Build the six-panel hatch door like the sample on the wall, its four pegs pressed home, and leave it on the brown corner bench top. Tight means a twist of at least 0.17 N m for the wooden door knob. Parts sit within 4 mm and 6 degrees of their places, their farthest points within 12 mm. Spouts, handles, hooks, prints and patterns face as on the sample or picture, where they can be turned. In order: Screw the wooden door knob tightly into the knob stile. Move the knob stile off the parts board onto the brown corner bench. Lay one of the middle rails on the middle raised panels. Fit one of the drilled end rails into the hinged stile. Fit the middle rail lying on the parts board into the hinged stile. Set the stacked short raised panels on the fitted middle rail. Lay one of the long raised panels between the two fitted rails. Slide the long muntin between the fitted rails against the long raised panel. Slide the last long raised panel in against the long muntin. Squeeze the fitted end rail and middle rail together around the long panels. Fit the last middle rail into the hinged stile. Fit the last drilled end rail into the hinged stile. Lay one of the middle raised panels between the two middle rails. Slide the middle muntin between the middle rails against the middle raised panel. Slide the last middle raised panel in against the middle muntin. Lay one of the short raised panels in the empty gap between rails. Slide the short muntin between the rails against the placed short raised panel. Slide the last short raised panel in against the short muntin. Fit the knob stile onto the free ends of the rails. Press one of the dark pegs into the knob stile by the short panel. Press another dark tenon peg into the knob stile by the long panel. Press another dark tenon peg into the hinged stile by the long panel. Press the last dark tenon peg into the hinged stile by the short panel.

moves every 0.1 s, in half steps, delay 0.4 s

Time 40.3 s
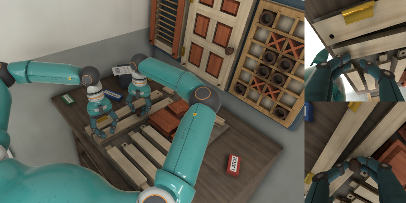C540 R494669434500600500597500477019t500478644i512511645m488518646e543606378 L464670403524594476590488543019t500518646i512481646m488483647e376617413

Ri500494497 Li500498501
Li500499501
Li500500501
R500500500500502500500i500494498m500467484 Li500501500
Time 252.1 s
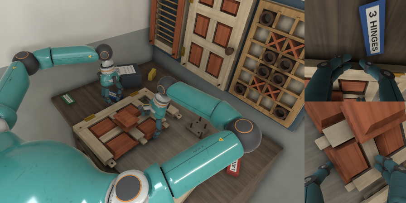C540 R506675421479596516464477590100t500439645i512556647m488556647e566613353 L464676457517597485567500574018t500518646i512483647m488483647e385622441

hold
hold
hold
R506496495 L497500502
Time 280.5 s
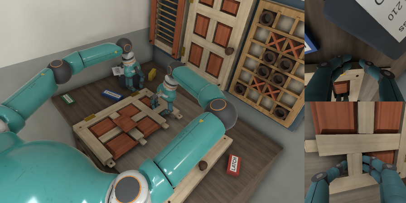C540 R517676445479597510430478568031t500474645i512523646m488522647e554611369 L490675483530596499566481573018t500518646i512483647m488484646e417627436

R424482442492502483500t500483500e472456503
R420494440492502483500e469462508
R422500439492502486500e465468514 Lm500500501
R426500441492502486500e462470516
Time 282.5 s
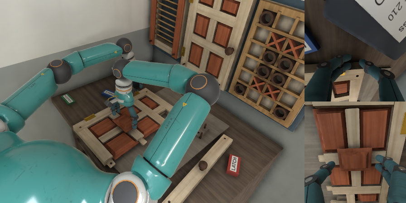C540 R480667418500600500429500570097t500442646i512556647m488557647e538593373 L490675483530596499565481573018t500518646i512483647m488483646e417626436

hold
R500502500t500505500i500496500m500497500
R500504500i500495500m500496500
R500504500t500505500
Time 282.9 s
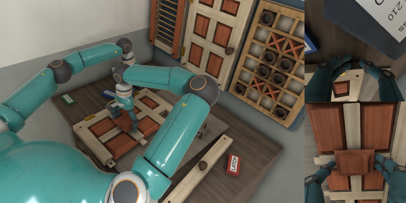C540 R480671418500600500429500570098t500442646i512557647m488557647e539595375 L490675483530596499565481573018t500518646i512483647m488483646e417626436

Ri500495500m500496500
Ri500495500m500496500
Rt500502500m500496500
Rt500499500i500499500m500499500
R502496499t500506500i500496500m500496500
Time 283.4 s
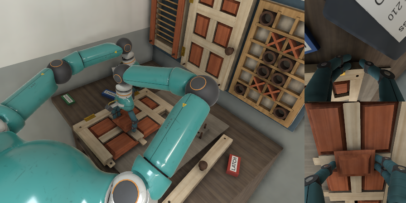C540 R480672418500600500429500570089t500446646i512553647m488553647e539596375 L490675483530596499565481573018t500518646i512483647m488483646e417626436

R504478499t500512500i500492500m500492500
R513458500499500498500t500514500i500490500m500491500e502480483
R547458502492500493500t500515500i500487500m500488500e510482477
R582468503488500487500i500487500m500488500e520494477
R605482506482500483500e522504483
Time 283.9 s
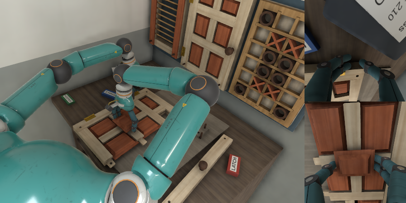C540 R480671418500600500429500570086t500447646i512550647m488550647e539595375 L490675483530596499565481573018t500518646i512483647m488483646e417626436

R613492508480502480500t500506499i500495500m500495500e517510492
R619498506479502478500t500504499i500498500m500499500e518514494
R625500504479500478500t500503499i500500501m500501500e518514494
R628502504479500478500t500502500i500501500e512514499
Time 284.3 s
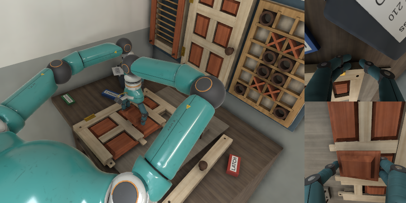C540 R493663419507600494429509570072t500454646i512543646m488543647e541593370 L490675483530596499565481573018t500518646i512483647m488483646e417627436

R621506504479500478500t500501500e506516505
R595520504482500483500m500501500e504520512
R567534502488500487500t500500501
R534542502i500500501
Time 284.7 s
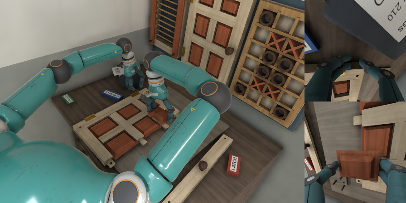C540 R521663419522595478433531567074t500453645i512544647m488544647e546596369 L490675483530596499565480573018t500518646i512483647m488483646e417626436

R510540503t500502500i500498500m500498500
R500526503t500499499i500504500m500503500
R498512501
Ri500504500m500503500
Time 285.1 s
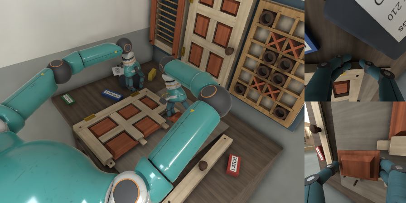C540 R540668420532589466438546563075t500452646i512544646m488545647e547600370 L490675483530596499565481573018t500518646i512483647m488483646e417626436

hold
Rt500499500i500501500m500501500
R499492496501500502500t500491500i500509500m500509500
R500480490502502503500
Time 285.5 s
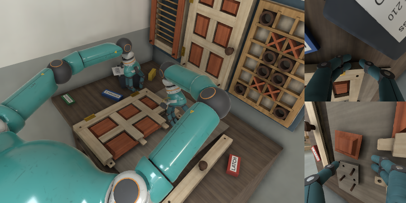C540 R540673420532589467438546563078t500452645i512547647m488547647e548603371 L490675483530596499565481573018t500518646i512483647m488483646e417627436

R501482482509506508500
R502492476515512514500
R501498472520514517500
R500500467522514519500
R501502464522514519500
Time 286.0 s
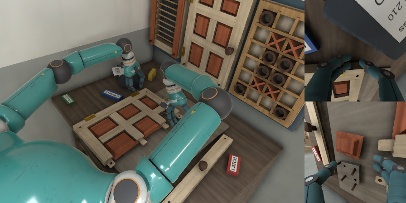C540 R540671419531589468437545564091t500446645i512553647m488553647e549602370 L490675483530596499565481573018t500518646i512483647m488483646e417627436

R501506464523514518500
R502506466522514516500
R502502469521514514500
R499500476517510512500
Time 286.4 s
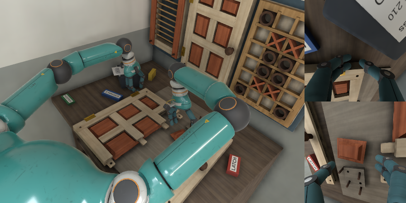C540 R540670413517596478440528575096t500443645i512556647m488556647e558601357 L490675483530596499565481573018t500518646i512483647m488483646e417627436

R500500483512506509500
R501502492505504504500
hold
R500500500500500500500
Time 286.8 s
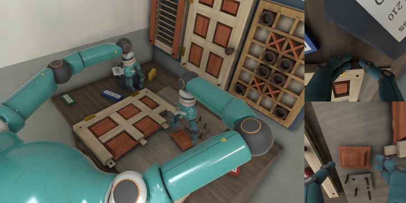C540 R540671406504600494446507584096t500443645i512556647m488556647e566603341 L490675483530596499565481573018t500518646i512483647m488483646e417627436

hold
hold
R504506505
R504514509t500499500i500501500m500501500
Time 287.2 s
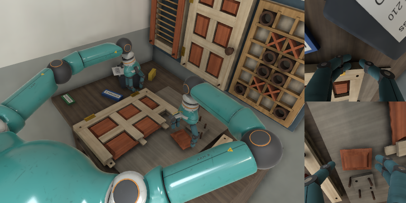C540 R540671404500600500449500586096t500443645i512556647m488556647e569605335 L490675483530596499565481573018t500518646i512483647m488483646e417627436

R505522506
R501524502e500500503
R499526498e500500503
R499522498
R500514500
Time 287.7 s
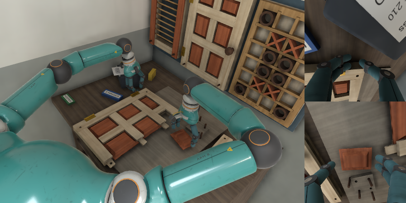C540 R541672405500600500449500586096t500443645i512556647m488556647e569605336 L490675483530596499565481573018t500518646i512483647m488483646e417626436

hold
hold
hold
R500502500t500506500i500496500m500495500
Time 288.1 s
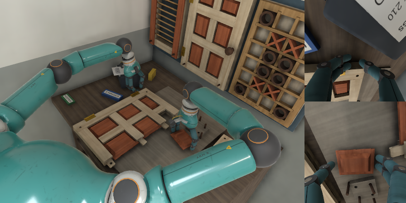C540 R541677405500600500449500586098t500442645i512557647m488557647e569606337 L490675483530596499565481573018t500518646i512483647m488483646e417626436

hold
R502502499i500496500m500495500
Ri500495500m500495500
Rm500495500
R500496500t500497500i500495500m500499500
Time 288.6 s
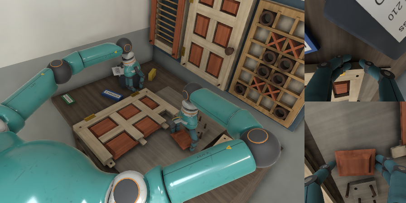C540 R541678405500600500449500586094t500444645i512555647m488555647e569606337 L490675483530596499565481573018t500518646i512483647m488483646e417626436

R498480501t500503501i500498500m500497500
R498462504t500509501i500495500m500494500
R499454508495496496500t500516500i500489500m500487500
R498460514488492494500t500514500i500489500m500488500
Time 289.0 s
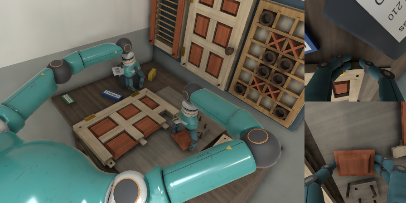C540 R541678405500600500449500586087t500447645i512551647m488551646e569606336 L490675483530596499565481573018t500518646i512483647m488483646e417626436

R500476523483490490500t500497499i500502500m500502500
R499492516487494492500t500492500i500506500m500507500
R499500506495498496500
hold
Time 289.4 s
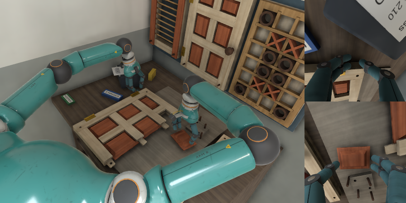C540 R541670406502600497447503585070t500456646i512544647m488543647e568604337 L490675483529596499565481573018t500518646i512483647m488483646e417626436

Rm500502500
R499502496501500502500t500491500i500509500m500510500
R501504492504502502500i500509500
R502504489505502504500
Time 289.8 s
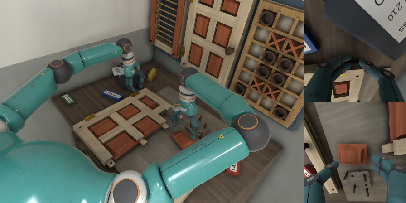C540 R541668409506599490444512582078t500451646i512547647m488547647e565602345 L490675483529596499565481573018t500518646i512483647m488483646e417626436

R502504486505502504500
R500506487505502504500
R502506489505504504500i500501500
R500504487505504504500
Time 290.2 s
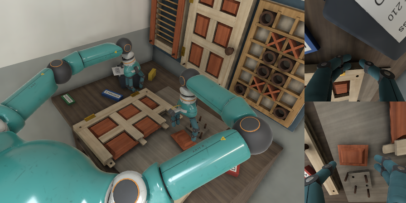C540 R541669407505600492445509583094t500444646i512555647m488555647e565603343 L490675483530596499565481573018t500518646i512483647m488483646e417626436

R500504487507502502500
R502504489507502502500
R502504489504502502500
R501504492
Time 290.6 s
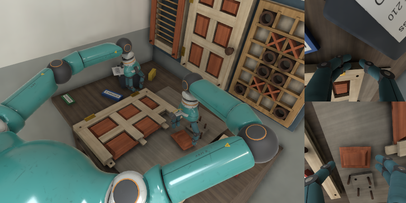C540 R541670405502600496446505584097t500443646i512556647m488557647e567604338 L490675483530596499565481573018t500518646i512483647m488483646e417626436

R500502497501500502500
hold
hold
hold
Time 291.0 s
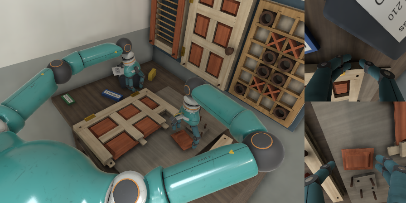C540 R541671402501600500447500585097t500442646i512557647m488557647e569605333 L490675483530596499565481573018t500518646i512483647m488483646e417626436

R500508510
R500516517500502500500
R500520513
R498522504
R500524500
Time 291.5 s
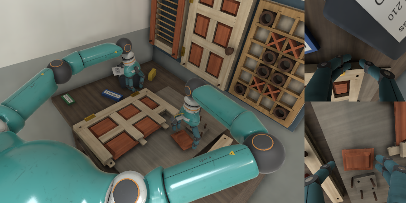C540 R541671402500600500447500585097t500442646i512557647m488557647e569605333 L490675483530596499565481573018t500518646i512483647m488483646e417626436

R502524499
hold
R500504500
hold
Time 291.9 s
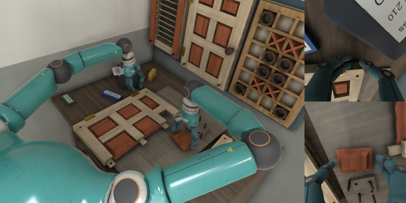C540 R541675405500600500448500585097t500442646i512557647m488557647e569606336 L490675483529596499565481573018t500518646i512483647m488483646e417626436

hold
Rt500505500i500496500m500495500
hold
Ri500496500m500495500
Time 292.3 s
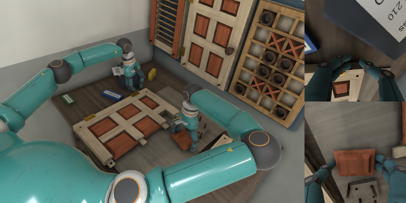C540 R541678404500600500448500585097t500442646i512557647m488557647e569607336 L490675483530596499565481573018t500518646i512483647m488483646e417626436

Ri500496500m500495500
Rt500501500i500496500m500495500
Rt500502500i500495500m500499500
Rt500501500i500498500m500498500
Rt500507500i500495500m500495500
Rt500513500i500492500m500490500
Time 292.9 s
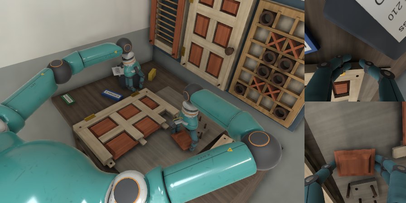C540 R541678404500600500448500585088t500447646i512552647m488552647e569607336 L490675483530596499565481573018t500518646i512483647m488483646e417626436

Ri500491500
Rt500515500i500488500m500487500
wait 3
R500498500
R500492500
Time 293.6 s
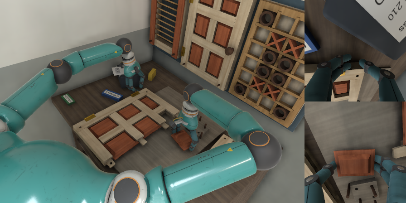C540 R541678404500600500448500585084t500448646i512550647m488550646e569607336 L490675483530596499565481573018t500518646i512483647m488483646e417626436

R500486500t500513500i500490500m500489500
R500482500i500491500m500490500
R500484500t500512500
Ri500492500m500491500
hold
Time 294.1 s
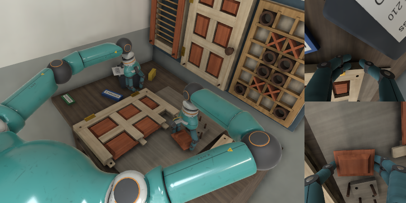C540 R541677404500600500448500585084t500448646i512549647m488549646e569607336 L490675483530596499565481573018t500518646i512483647m488483646e417626436

hold
R499478506
R500460510496498498500t500511500e490482513
R499470518487494492500e478474541
R499488526478490484500e470480570
